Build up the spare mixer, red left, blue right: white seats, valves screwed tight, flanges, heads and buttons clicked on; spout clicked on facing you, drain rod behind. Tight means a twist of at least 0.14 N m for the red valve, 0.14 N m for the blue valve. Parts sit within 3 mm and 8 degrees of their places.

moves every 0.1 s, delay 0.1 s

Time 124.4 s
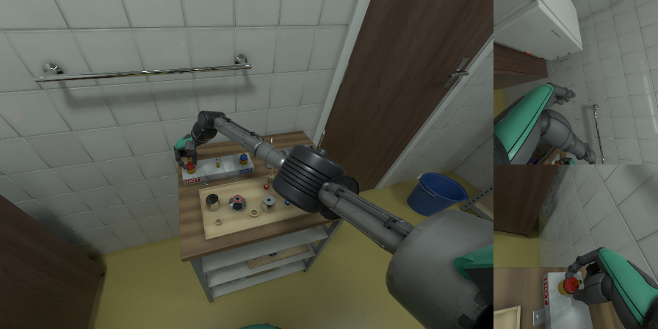C544 R453623376500600500405500533000t502536624i529558625m506545570r491541562l479540556e528562306 L374529246525483595586458470096t515512623i521394624m504394625r487393622l472396602e428600182 E484538

Rt511506499
Rt512507498i494491496
Rt512508498i493491496
Rt512509497i493490495
Rt512511496i493489495
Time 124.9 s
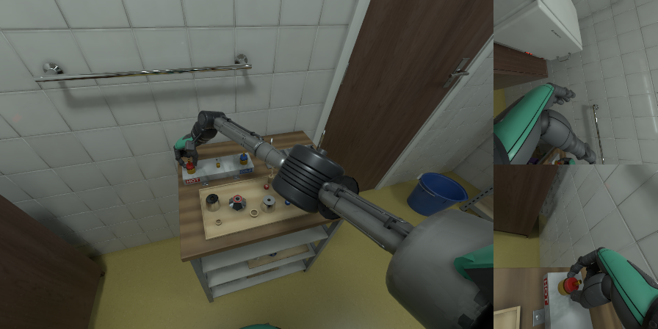C544 R453623376500600500405500533006t506532625i524561626m506545570r491541562l479540556e528562306 L374529246525483595586458470096t515512623i521394624m504394625r487393622l472396602e428600182 E484538

Rt512512496
Rt511514496i496487496
hold
Rt503499500i497501500
Rt502496500i499504500
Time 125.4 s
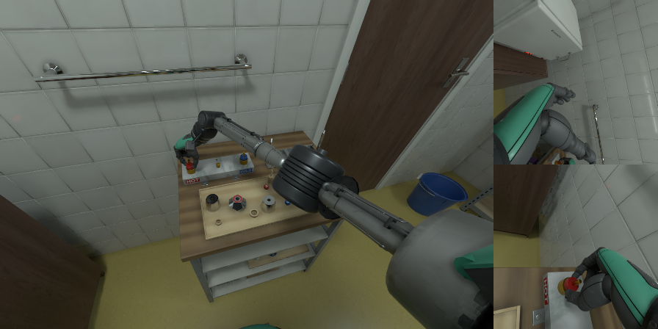C544 R453623376500600500405500533012t516528625i515565626m506545570r491541562l479540556e528562306 L374529246525483595586458470096t515512623i521394624m504394625r487393622l472396602e428600182 E484538

Rt501495500i500504500
Rt496497499i504503499
R500500500t488501500i510499500
Rt484505500i515495500
R500500500t486508500i513492500
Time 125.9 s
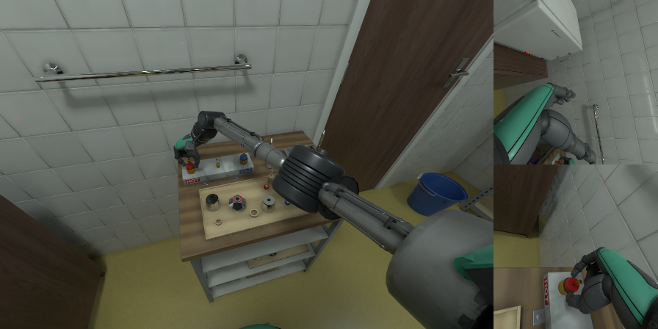C544 R453623376501600500405500533015t505526625i525567626m506545570r491541562l479540556e528562306 L374529246525483595586458470096t515512623i521394624m504394625r487393622l472396602e428600182 E484538

Rt494509499i505491499
Rt504512499i497489498
Rt511514498i493487496
Rt513509500i494490497
Ri494491497
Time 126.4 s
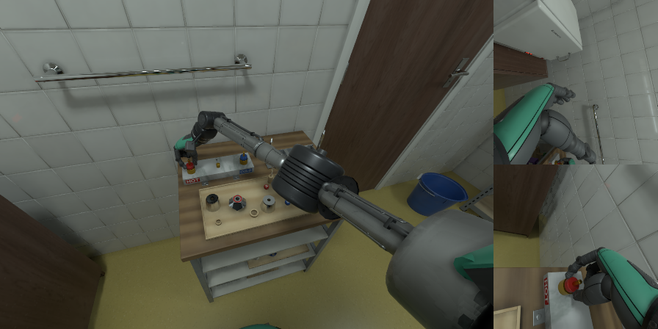C544 R453623376501600500405500533002t501535624i529558625m506545570r491541562l479540556e528562306 L374529246525483595586458470096t515512623i521394624m504394625r487393622l472396602e428600182 E484538

Rt512508499
Rt512509498i493490496
Rt513510497i493490496
Rt514511496i493490495
Rt514512496i494489495
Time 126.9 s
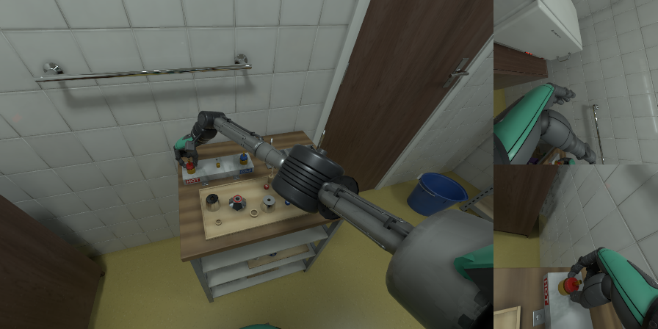C544 R453623376500600500405500532009t507530625i523562626m506545570r491541562l479540556e528562306 L374529246525483595586458470096t515512623i521394624m504394625r487393622l472396602e428600182 E484538

Rt512514495i495488495
Rt510515496
Rt504500500i497500500
Rt502497500i498503500
Rt502495499i499505500
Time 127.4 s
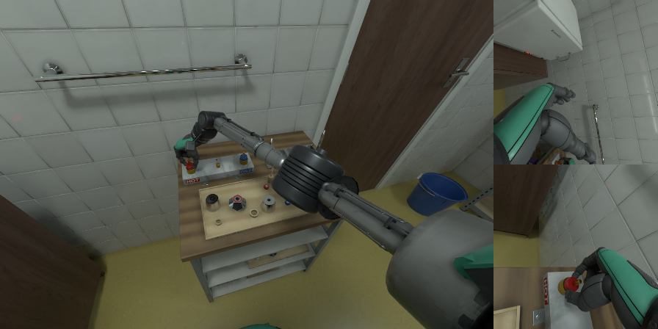C544 R453623376500600500405500533014t515527625i515566626m506545570r491541562l479540556e528562306 L374529246525483595586458470096t515512623i521394624m504394625r487393622l472396602e428600182 E484538

Rt499497500i501503500
Rt492499500i508501500
Rt485504500i514496500
Rt484508500i515493500
Rt490509500i508492500
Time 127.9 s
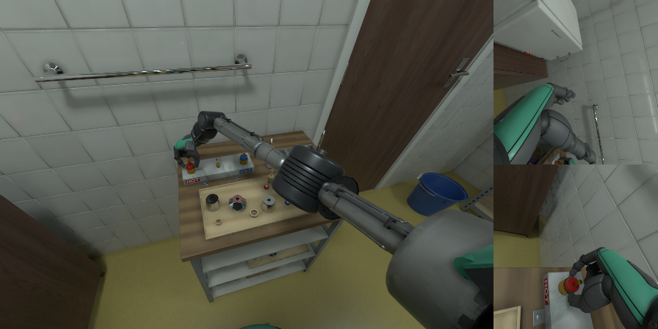C544 R453623376501600500405500533013t502527625i529566626m506545570r491541562l479540556e528562306 L374529246525483595586458470096t515512623i521394624m504394625r487393622l472396602e428600182 E484538

Rt501510499i500490498
Rt509513499i494487497
Rt511513498i493487496
Rt512508499i494491497
hold
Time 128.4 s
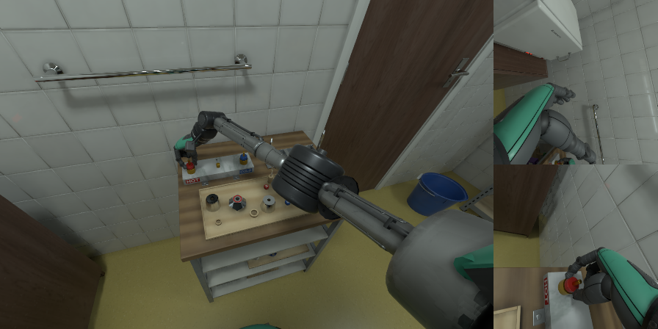C544 R453623376500600500405500533002t502535624i529558625m506545570r491541562l479540556e528562306 L374529246525483595586458470096t515512623i521394624m504394625r487393622l472396602e428600182 E484538

Rt512508498i493491496
Rt513509497
Rt513510497i493490496
Rt513512496i493489495
Rt513513496i494488495
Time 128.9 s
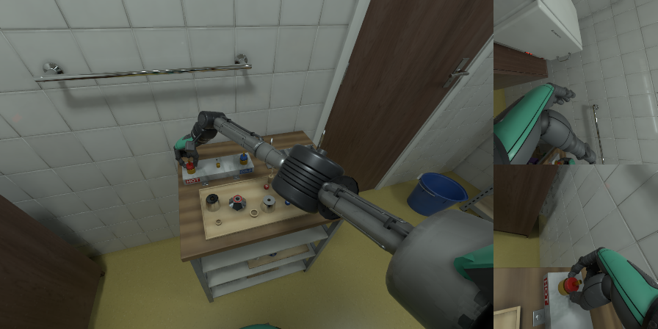C544 R453623376500600500405500533010t508529625i521563626m506545570r491541562l479540556e528562306 L374529246525483595586458470096t515512623i521394624m504394625r487393622l472396602e428600182 E484538

Ri496487496
Rt509515496
Rt504499500i498502500
Rt502496500i499505500
Rt500496499
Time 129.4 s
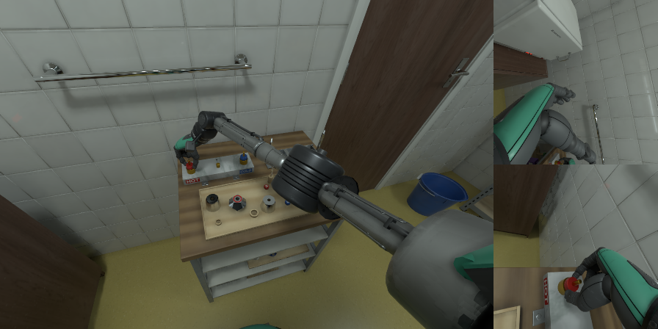C544 R453623376500600500405500533014t516526625i515567626m506545570r491541562l479540556e528562306 L374529246525483595586458470096t515512623i521394624m504394625r487393622l472396602e428600182 E484538

Rt494498499i505502499
Rt487501500i512498500
Rt483506500i515494500
Rt488508500i512492500
Rt497510500i504491499
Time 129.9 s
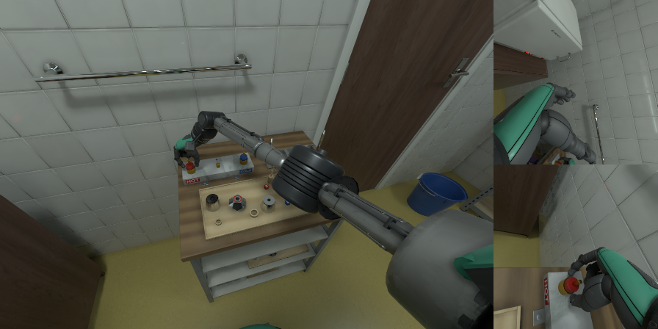C544 R453623376501600500405500533010t499529624i531564626m506545570r491541562l479540556e528562306 L374529246525483595586458470096t515512623i521394624m504394625r487393622l472396602e428600182 E484538

Rt506512499i496489497
R500500500t511514499i492487496
Rt512508499i494490497
Ri494491497
Rt512508498i494491496
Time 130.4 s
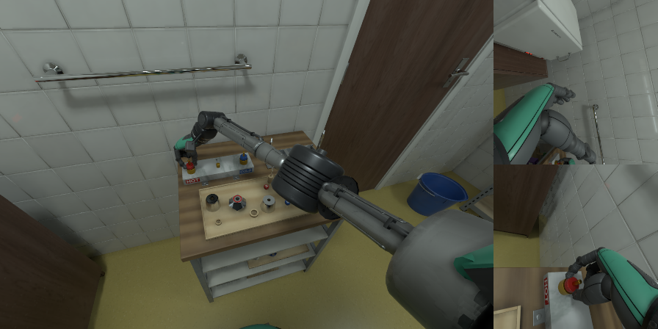C544 R453623376500600500405500533003t503533625i528559625m506545570r491541562l479540556e528562306 L374529246525483595586458470096t515512623i521394624m504394625r487393622l472396602e428600182 E484538

Rt512509498i493491496
Rt512510497i493490496
Rt513512496i494490495
Rt512513496i494489496
Rt512514496
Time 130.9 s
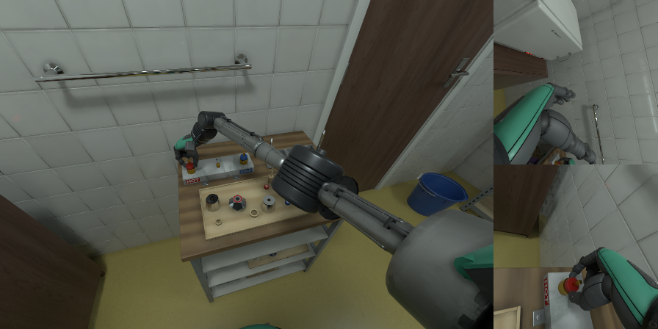C544 R453623376500600500405500533010t509529625i521563625m506545570r491541562l479540556e528562306 L374529246525483595586458470096t515512623i521394624m504394625r487393622l472396602e428600182 E484538

hold
Rt504500500i498501500
Rt502497500i498504500
Rt502496500i498504500
Rt498497499i502503499
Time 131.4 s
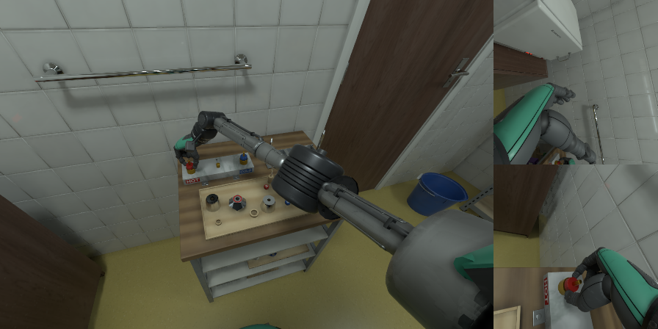C544 R453623376500600500405500533016t516525625i515568626m506545570r491541562l479540556e528562306 L374529246525483595586458470096t515512623i521394624m504394625r487393622l472396602e428600182 E484538

Rt490500499i509500499
Rt484504500i514496500
Rt485507500i514493500
Rt492509500i507492500
Rt503511499i499489498
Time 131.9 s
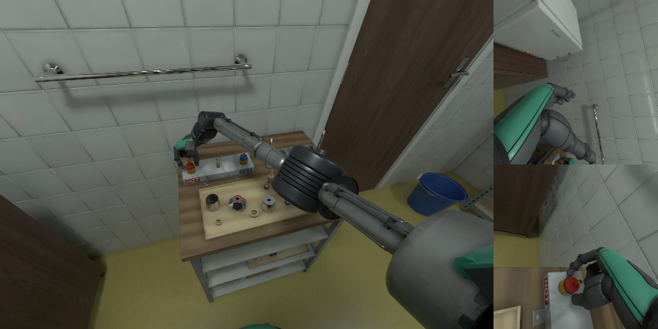C544 R453623376501600500405500533010t499529625i531564625m506545570r491541562l479540556e528562306 L374529246525483595586458470096t515512623i521394624m504394625r487393622l472396602e428600182 E484538

Rt510514499i493487497
Rt511512498i493487496
Rt511508499i494491497
Rt512508499
Rt513508498i494491496
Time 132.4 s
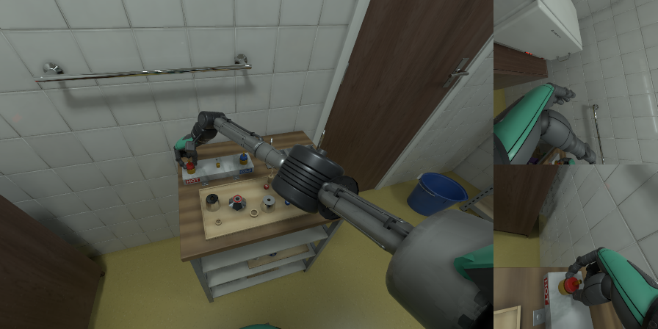C544 R453623376500600500405500533004t502533625i528559625m506545570r491541562l479540556e528562306 L374529246525483595586458470096t515512623i521394624m504394625r487393622l472396602e428600182 E484538

Rt513510497i493491495
Rt514511496i493490495
Ri493489496
Rt512513496i495488496
Ri496487496
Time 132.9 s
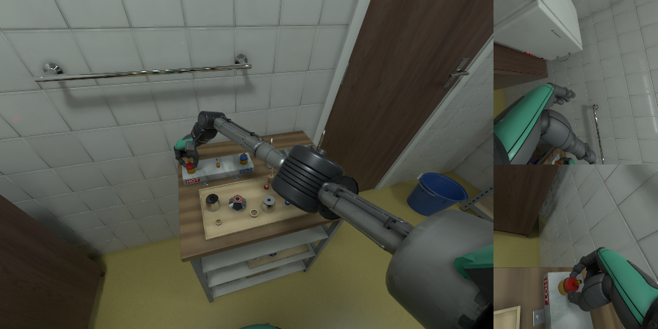C544 R453623376500600500405500533011t512528625i518564625m506545570r491541562l479540556e528562306 L374529246525483595586458470096t515512623i521394624m504394625r487393622l472396602e428600182 E484538

Rt508515496
Rt502498500i498502500
Rt501495500i499505500
Rt499495500i501504500
Rt493498500i507502500
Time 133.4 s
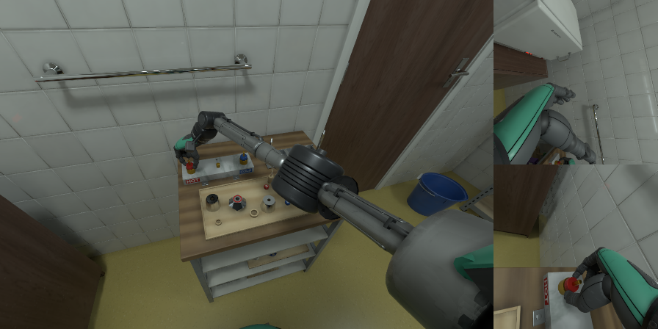C544 R453623376500600500405500533017t516524625i515568625m506545570r491541562l479540556e528562306 L374529246525483595586458470096t515512623i521394624m504394625r487393622l472396602e428600182 E484538

Rt486503500i513498500
Rt484507500i515494500
Rt489509499i510492499
Rt499510499i502490499
Rt507512499i494488497
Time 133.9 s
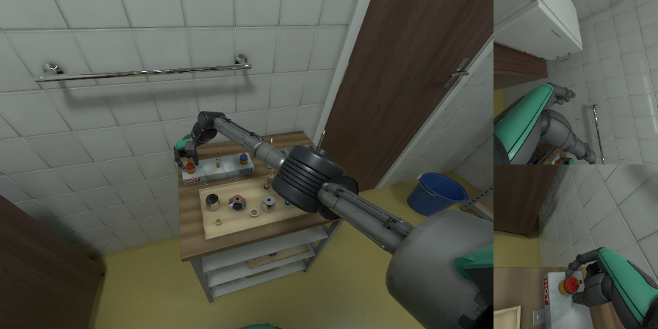C544 R453623376501600500405500533005t499533624i532560625m506545570r491541562l479540556e528562306 L374529246525483595586458470096t515512623i521394624m504394625r487393622l472396602e428600182 E484538

Rt511513498i492487496
R500500500t512508500i494491497
Rt512508499
Rt512508498i494491496
Rt512509498i493490496
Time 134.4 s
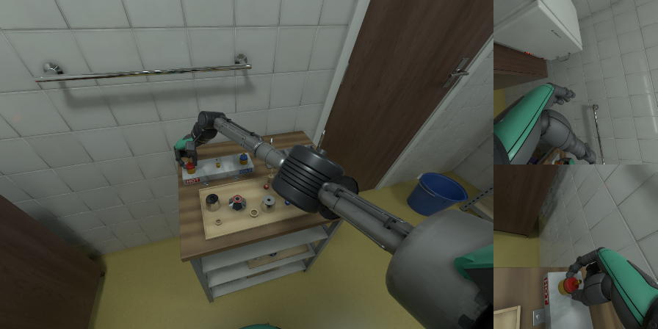C544 R453623376500600500405500533004t503533625i528559625m506545570r491541562l479540556e528562306 L374529246525483595586458470096t515512623i521394624m504394625r487393622l472396602e428600182 E484538

Rt513510497i493490496
Rt513512496i493489495
Rt513513496
Rt512515496i496487496
hold
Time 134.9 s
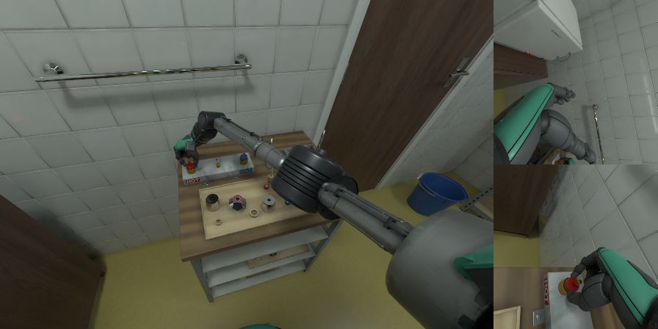C544 R453623376500600500405500533011t514528625i517564625m506545570r491541562l479540556e528562306 L374529246525483595586458470096t515512623i521394624m504394625r487393622l472396602e428600182 E484538

Rt503499499i498501500
Rt502496500i499504500
Rt501495499i499504499
Rt496497500i504503500
Rt488501500i510499500
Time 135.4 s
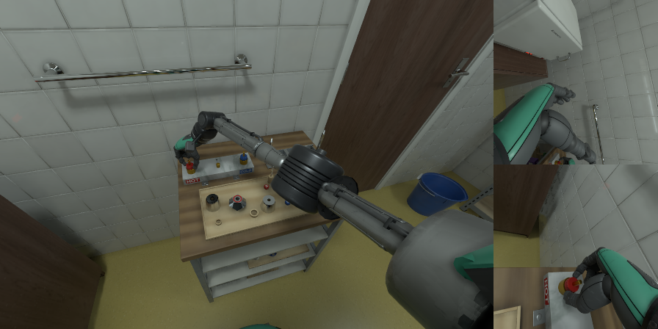C544 R453623376500600500405500533018t516524624i516569625m506545570r491541562l479540556e528562306 L374529246525483595586458470096t515512623i521394624m504394625r487393622l472396602e428600182 E484538

Rt484506500i515495500
Rt486508500i513492500
Rt494509499i505492499
Rt504511499i497489498
Rt510514498i492487496
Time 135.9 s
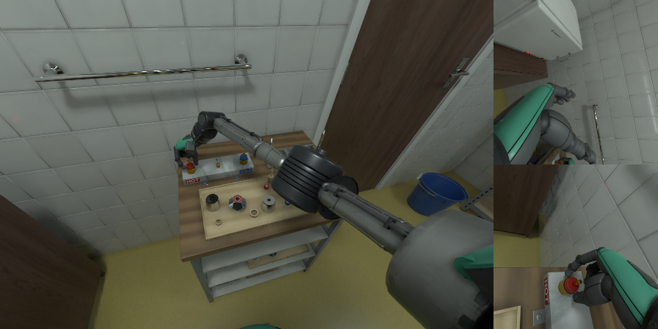C544 R453623376501600500405500533003t500534624i530559625m506545570r491541562l479540556e528562306 L374529246525483595586458470096t515512623i521394624m504394625r487393622l472396602e428600182 E484538

Rt512509500
hold
Rt512508499i495491497
Rt512509498i494491496
Rt513509497i493490496
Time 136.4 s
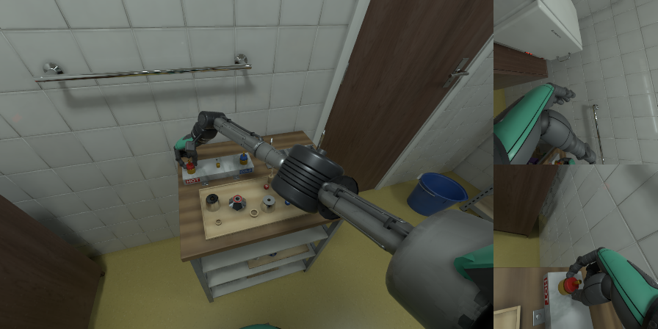C544 R453623376500600500405500533005t504532625i527560625m506545570r491541562l479540556e528562306 L374529246525483595586458470096t515512623i521394624m504394625r487393622l472396602e428600182 E484538

Rt513511496i493490495
Rt513512496i494489496
Rt512514496i495488496
Rt511515496
Rt505500500i497501500
